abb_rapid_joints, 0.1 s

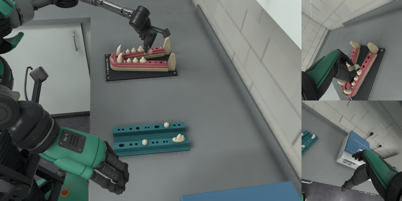R joints 69 70 -32 123 -105 98 -138, 426 -278 323, 0 0 -100, 100 0 0, 96, tips 15 -12 123, 21 106 124, 4 106 125, -13 107 122, -28 104 102. L joints 87 63 -87 95 51 -101 92, 504 421 132, -15 7 -99, -40 -92 0, 4, tips 15 -34 124, 16 -62 125, 7 -44 67, -10 -42 59, -22 -41 53. Torso joints 330. Camera 537 -549 800, -1 70 -71, 100 4 3
T_ROB_R: MoveAbsJ [68.8,70.2,-31.9,123.2,-105.2,98.3,-137.8], vmax, fine, tool0;
T_ROB_R: g_MoveTo 96.0;
T_ROB_R: Set_thumb [14.9,-12.0,123.1];
T_ROB_R: Set_index [21.1,105.6,124.2];
T_ROB_R: Set_middle [3.9,106.3,125.3];
T_ROB_R: Set_ring [-12.5,106.7,121.6];
T_ROB_R: Set_little [-28.2,104.4,102.2];
T_ROB_L: MoveAbsJ [87.0,62.6,-87.0,94.5,51.2,-101.0,92.1], vmax, fine, tool0;
T_ROB_L: g_MoveTo 4.2;
T_ROB_L: Set_thumb [15.2,-33.7,124.3];
T_ROB_L: Set_index [15.6,-61.5,125.4];
T_ROB_L: Set_middle [6.8,-44.2,66.8];
T_ROB_L: Set_ring [-10.4,-41.7,58.9];
T_ROB_L: Set_little [-21.8,-40.5,53.3];
Set_torso [330.0];

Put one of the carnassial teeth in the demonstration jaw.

T_ROB_L: MoveAbsJ [86.4,60.8,-86.1,88.2,52.0,-103.9,96.1], vmax, fine, tool0;
T_ROB_L: g_MoveTo 0.0;
T_ROB_L: Set_thumb [15.2,-39.2,123.3];
T_ROB_L: Set_index [16.4,-55.9,124.0];
T_ROB_L: Set_middle [6.7,-44.1,66.7];
T_ROB_L: Set_ring [-10.6,-41.9,58.7];
T_ROB_L: Set_little [-21.5,-40.5,53.1];
